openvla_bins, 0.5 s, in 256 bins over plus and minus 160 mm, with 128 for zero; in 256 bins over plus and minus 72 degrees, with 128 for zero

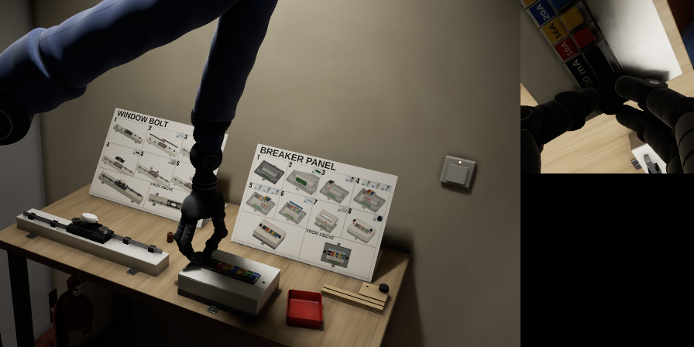R -150 199 1367, -9 91 41, -83 16 -53, 14, tips 0 -18 176, 15 17 177, -15 19 177. Base. Camera 829, 9 -91 -40

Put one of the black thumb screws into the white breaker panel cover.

128 128 128 128 128 128 33 128 121 129 128 132 129 128 136 130 128 128 128
